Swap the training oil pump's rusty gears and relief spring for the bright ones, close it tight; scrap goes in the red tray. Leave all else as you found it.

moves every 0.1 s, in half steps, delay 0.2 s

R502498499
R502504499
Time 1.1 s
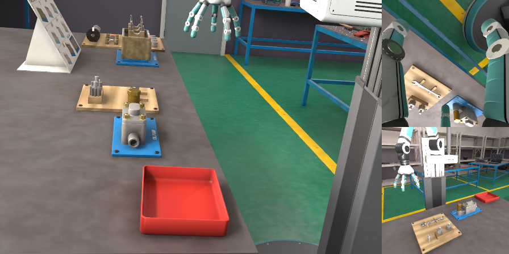C520 R520549621500600500491500400158t500410647i585472647m553573647r447573647l415472647e561403579

R502516499e500516500
R502530499e502532499
R502542499e500542500
R502548499e497546503
R502548499e497546503
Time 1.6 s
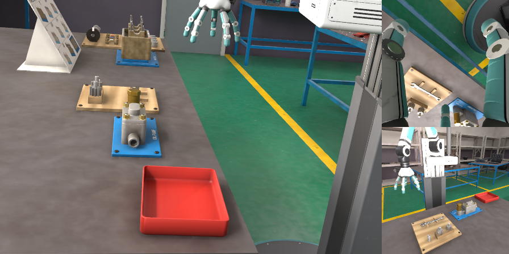C520 R520554621500600500491500400158t500410647i585472647m553573647r447573647l415472647e561407580

R502542499e498542501
R502536499e502538499
R502536499e501538497
R502538499e502540499
R502538499e501540497
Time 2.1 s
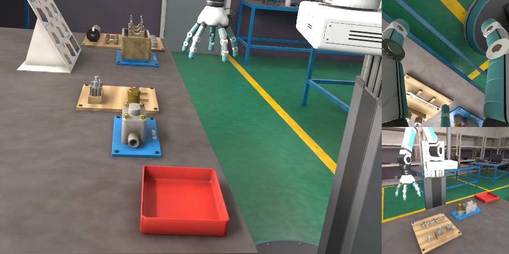C520 R520567621500600500491500400158t500410647i585472647m553573647r447573647l415472647e560419580

R502528499e506534493
R502512499e506518493
hold
hold
hold
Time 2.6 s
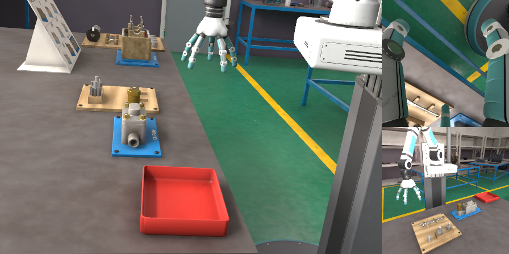C520 R520574621500600500491500400158t500410647i585472647m553573647r447573647l415472647e561428579

hold
R492498481500526500500t500501500i499500500m499499500r501499500l501500500
R481496465500552500500t500504500i496501500m497496500r503496500l504501500
R476494458500560500500t500508500i493503500m496494500r504494500l507503500
R475494460500560500500t500510500i491503500m494492500r506492500l509503500
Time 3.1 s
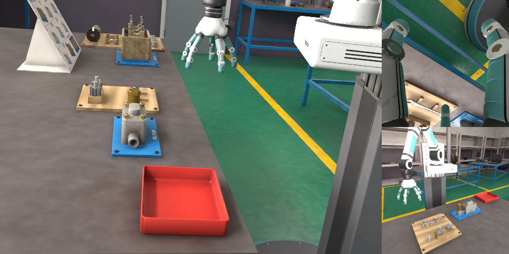C520 R519574619500600500477500403158t500411647i585472647m552572647r448572647l415472647e561428579

R477496460500560500500t500510500i490504500m494492500r506492500l510504500
R477496460501560502500t500508500i490503500m494491500r506491500l510503500
R477494460501560502500t500506500i490503500m494491500r506491500l510503500
R478494462498560501500t500505500i490503500m494491500r506491500l510503500
R478496462498560501500t500506500i490503500m494491500r507491500l510503500
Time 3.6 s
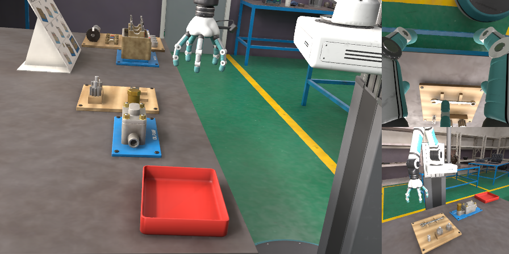C520 R512573608500600501428500430133t500425647i571477647m544560647r456560647l429477647e558427573

R478496462500560500500t500507500i490503500m493491500r507491500l510503500
R477494460500560500500t500508500i490503500m493491500r507491500l510503500
R477494460498560501500t500508500i489503500m493491500r507491500l511504500
R478494462499562503500t500508500i489504500m493491500r507491500l511504500
R478494462500562500500t500508500i489504500m493491500r507490500l511504500
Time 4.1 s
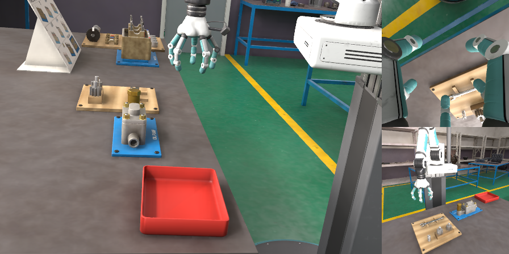C520 R505572597500600500402500480105t500435647i557481647m534547647r466547647l443481647e556426567

R477496460500560500500t500509500i489504500m493490500r507490500l511504500
R475496460498560501500t500509500i489504500m493490500r507490500l511504500
R478494462498560501500t500510500i488504500m493490500r507490500l512504500
R478494462500560500500t500510500i488504500m493490500r507490500l512504500
R478496462500560500500t500511500i494502500m496495500r504495500l506502500
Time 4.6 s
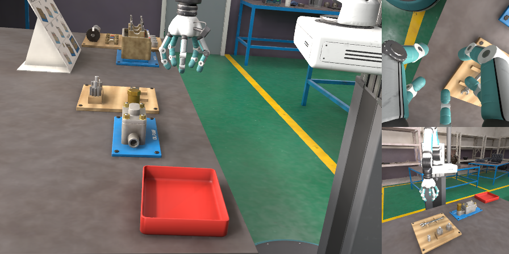C520 R498571586500600500407500537074t500447647i541487647m524534647r476533647l459487647e553426562

R478496462498560501500t500512499i494502499m497495499r503496499l506501499
R476494462499560503500t500512499l504501499
R475494460501562502500t500503499m498498499r502497499l503501499
R477496460500562500500t500508497i485505494m491488494r509488494l515505494
R478496462500560500500t500501500i499500500m499500500r500499500l501500500
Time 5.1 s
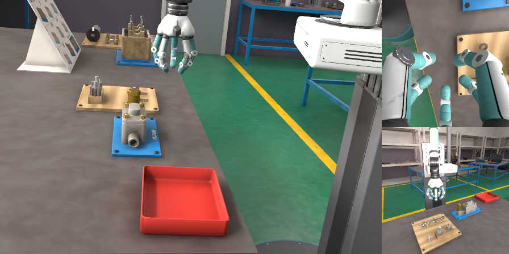C520 R491570575500600500442500582050t500464646i531490646m519525646r481526646l469490646e551426557

R478494462498560501500t500503501r499502501
R478494462498560501500t500501502
R478496462500560500500t500503499i496501499m498496499r503497499l504501499
R478496462500560500500t500513494i481506491m489484491r512484491l519506491
R478494462498560501500t500501501i501500501m501501501r499501501l498500501
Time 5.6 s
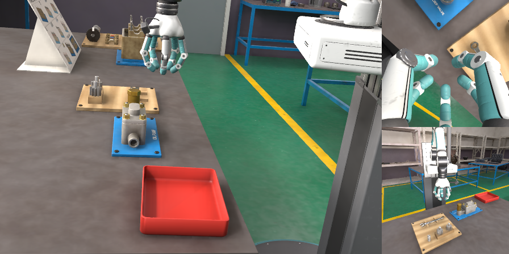C520 R484569564500600500496500600045t500468647i529491646m517524646r483524646l472491646e548427552

R478494463498562501500t500498502r496505502
R476494462501562502500i512496505
R476496462500560500500l494498502
R478496462500560500500
R478494462500560500500
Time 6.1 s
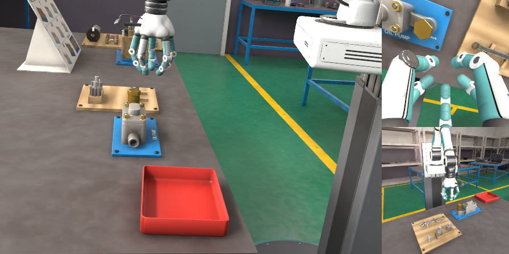C520 R477568553500600500551500586043t500470647i528491646m517524647r483524646l472491647e545429547

R478492462499560503500
R478494462498560501500
R477496464500562500500
R479496465500558500500
R487496479498534501500
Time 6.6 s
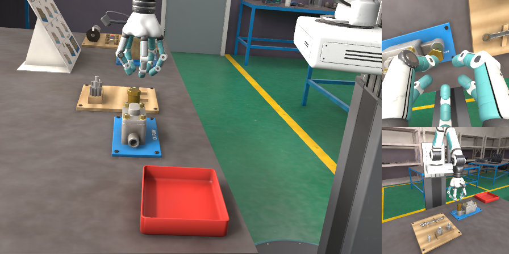C520 R471567543500600500590500544045t500469647i529490647m518525647r482524646l471491647e542431542

R498498494498512501500
hold
hold
hold
hold
R503496503
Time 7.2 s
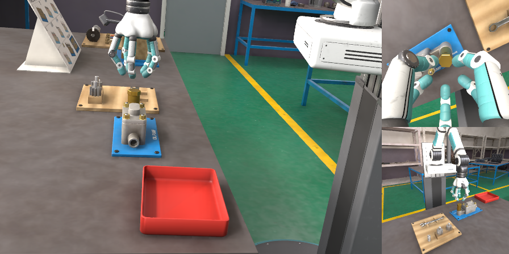C520 R468567539500600500597500524045t500469647i529490647m518525647r482524646l471491647e541432540

hold
R503496503
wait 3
R503524501
R501546502
R500552500
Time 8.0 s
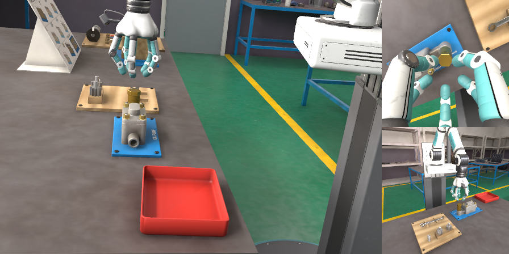C520 R468566539500600500597500524045t500469647i529490647m518525647r482524646l471491647e541432540

R501544502
R503536501
R503526501
R503512501
R503502501
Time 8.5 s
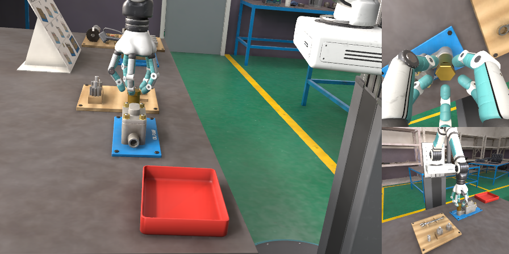C520 R468579539500600500597500524045t500469647i529490647m518525647r482524646l471491647e534438540

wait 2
Rt500502500i498501500m499498500r500499501l502501500
Rt500505500i495502500m497495500r502497501l505502500
Rt500505500r503496500
Rt500505500i495502500m496495500r504495500l505501500
Rt500505500i495502500m496495500r504495500l505501500
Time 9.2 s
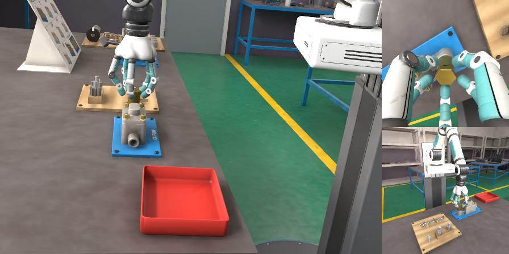C520 R468581539500600500597500524042t500471647i528491647m517523647r482524647l472491647e533439540

Rt500505500i495501500m496495500r503495500l505501500
Rt500505500i495501500m499499500r504495500l505502500
Rt500501500i494502500m500500499r501499499l506502500
Rt500507496i491503495m493491494r507491494l509503495
Rt500518489i476508484m483476483r516478483l524508484
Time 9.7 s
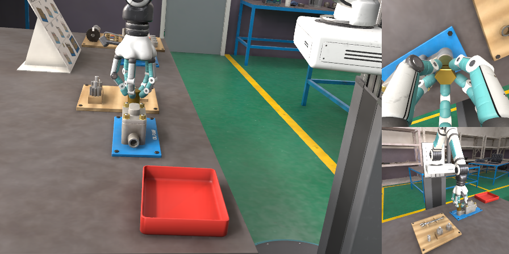C520 R468580539500600500597500524030t500478647i522493647m514518648r486519648l478493647e533439540

Rt500526483i465511472m476468472r523468472l534511472
hold
Rt500525484l533512474
hold
Rr524471473
hold
Rt500527481i463512469m474468468r526468468l536514470
Rt500528481m474467467r526468467l536514469
hold
R503494501
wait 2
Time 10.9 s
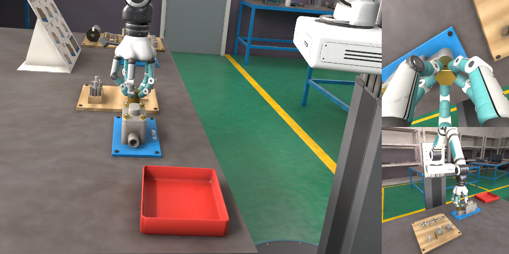C520 R468581539500600500597500524025t500480645i519494646m513516646r486517646l481493646e533439540

R503492501501456502500
R503494501501412502500
R503494501500396500500m476467468r529469468l536517469
R503492501500394500500
R503494501500394500500
R503494501500396500500r529469467
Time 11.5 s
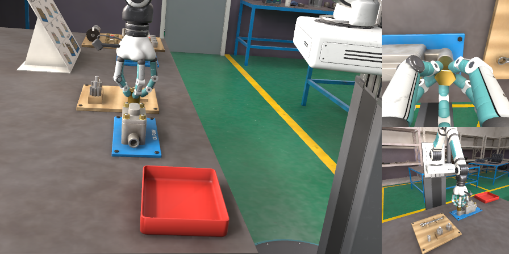C520 R468581539500600500566500575025t500480645i519495646m512517646r485516646l481492646e533439540

R503494501500396500500
R501494502500396500500
R501494502498398501500
R501494502498398501500
R501494502500396500500
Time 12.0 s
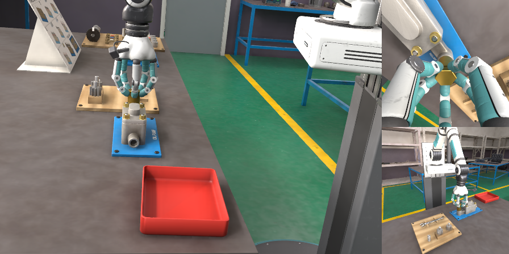C520 R468581539500600501474499597025t500481645i519494646m513516646r486517646l481494646e533439540

R501494502500396500500m473468468
R501494502500396500500
R501494502500396500500
R500494500500396500500t500527482m473468467r529469466
R500494500499398498500
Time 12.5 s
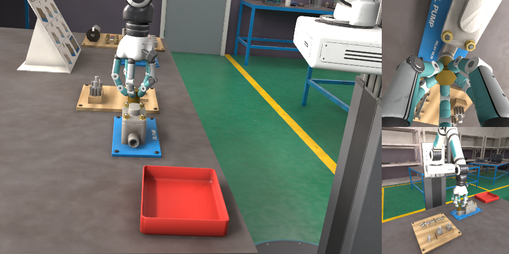C520 R468581539500600501406499533025t500481645i519494646m513516646r486517646l481494646e533439540

R500494500499398498500
R502494499500396500500
R502494499500396500500
R502494499500396500500
R502494499500396500500
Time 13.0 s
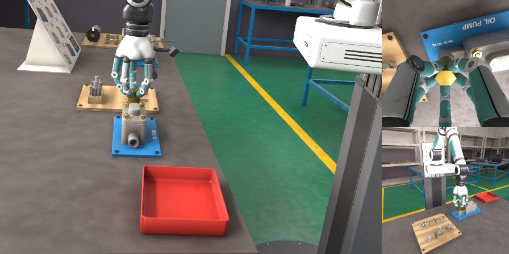C520 R468581539500600500420500440025t500481645i519494646m513516646r487518646l481494646e533439540

R502494499500398500500
R502494499500398500500
R502494499502396499500i463513469m472469468r528469467l536514469
R503494501502396499500
R503494501500396500500
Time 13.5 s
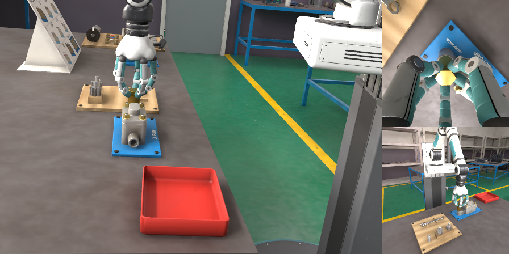C520 R468581539500600500504500400025t500481645i519494646m513516646r487518646l481494646e533439540

R503494501500396500500
R503494501500398500500
R503494501500398500500
R503494501500406500500
R503494501501444502500
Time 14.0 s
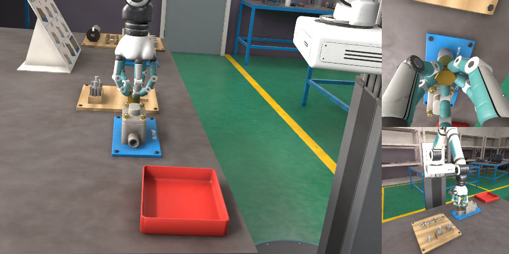C520 R468581539500600500585500447025t500481645i519494646m513517646r487518646l481494646e533439540

R503494501501482502500
hold
Rt500526483m472469468
Rt500519489i472510480m479476480r521475479l528511480
Rt500506498i491503496m493492496r507492496l509504496
Rt500499500i500500501m500500501r500500501l500500501
R503494501500502500500i500500499m500501500r500501500l499500500
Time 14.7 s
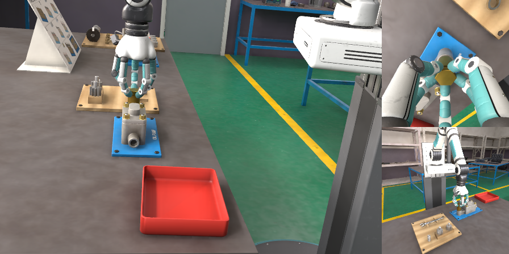C520 R468580539500600500598500479026t500481645i519494646m513517647r487518646l481494646e533439540

Rt500500499i500500499
Rt500500499m500500499r500500499l500500499
R503498501500512500500t500498499i502500499m501502499r499502499l498500499
R503498501500550500500t500494500i506498499m503506499r497505499l494498499
R503498501501584502500t500493500i507498499m503506498l494498499
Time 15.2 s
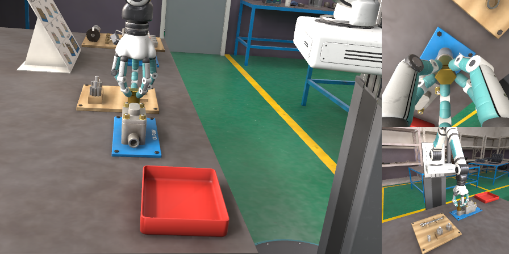C520 R468580539500600500598500479031t500478646i522493647m515519648r485520647l478493647e533439540

R503498501501600502500t500495501i506498500m502505499r498503500l495499500
R503498501498602501500i502499501m501502500
R503498501498602501500i500500501m500500501l499500501
R502498504500602500500
R501498502500604500500
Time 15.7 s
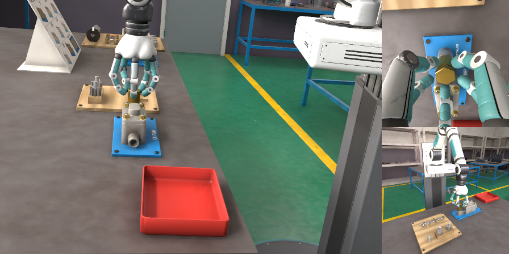C520 R468580539500600500558500419043t500471646i528491646m518524646r483524647l473491646e534439540

R503498501500604500500
R503498501500602500500
R503498501500602500500
R501498502500602500500
R501498502500602500500
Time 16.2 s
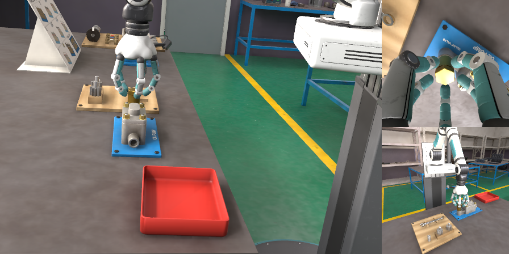C520 R468580539500600500466500406043t500471646i528491647m517524647r483524647l472491647e534439540

R503498501498604501500
R503498501499604503500
R502498504500602500500
R503498501500602500500
R503498501500604500500
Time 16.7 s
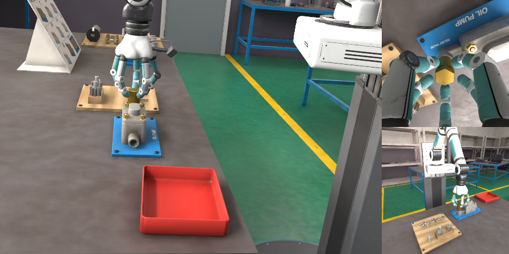C520 R468580539500600500403500476043t500471646i527491647m517524647r483524647l472491647e534439540

R503496501500602500500
R501498502500602500500
R501498502501602502500
R503498501499602503500
R503498501498604501500
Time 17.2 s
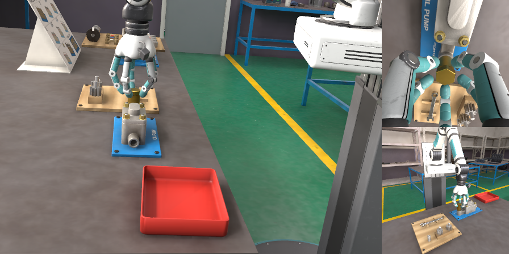C520 R468580539500600500425500566043t500471646i527491647m517524647r483524647l472491647e534439540

R503498503500604500500
R501498502500602500500
R501498502500602500500
R503498501500602500500
R503498501501602502500
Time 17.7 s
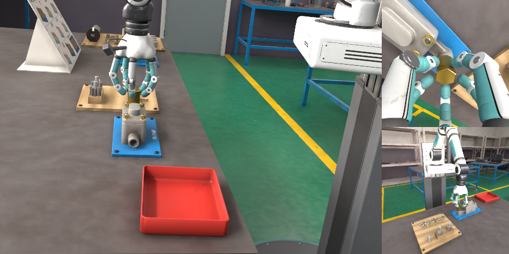C520 R468580539500600500512500599043t500471646i527491647m517524647r483524647l472491647e534439540

R503498501501604502500
R503498501498604501500
R501498502498590501500
R501498502500550500500
R503498501500516500500
